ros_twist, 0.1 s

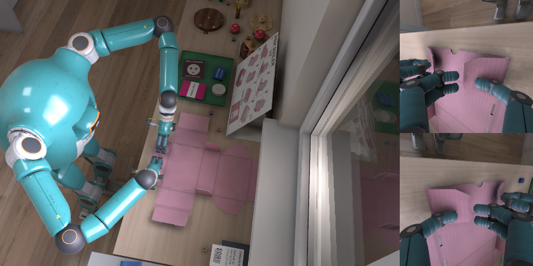R 442 -70 849, -4 53 -84, -6 84 54, 26, tips 0 -23 131, 12 20 131, -12 20 131. L 436 33 848, 2 -52 -85, -6 85 -52, 25, tips 0 23 130, 12 -20 131, -12 -20 131. Base. Camera 725 -656 2234, -10 50 -86, 97 24 3

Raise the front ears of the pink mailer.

right_twist: {linear: {x: -0.003, y: -0.009, z: -0.022}, angular: {x: 0.09, y: -0.01, z: 0.00}}
right_gripper: {position: 0.028}
right_thumb: {thumb_x: 0.000, thumb_y: 0.000, thumb_z: 0.000}
right_index: {index_x: 0.000, index_y: 0.000, index_z: 0.000}
right_middle: {middle_x: 0.000, middle_y: 0.000, middle_z: 0.000}
left_twist: {linear: {x: -0.009, y: 0.006, z: -0.021}, angular: {x: -0.09, y: 0.00, z: 0.00}}
left_gripper: {position: 0.029}
left_thumb: {thumb_x: 0.000, thumb_y: 0.000, thumb_z: 0.000}
left_index: {index_x: 0.000, index_y: 0.000, index_z: 0.000}
left_middle: {middle_x: 0.000, middle_y: 0.000, middle_z: 0.000}
cmd_vel: {linear: {x: 0.000, y: 0.000}, angular: {z: 0.00}}
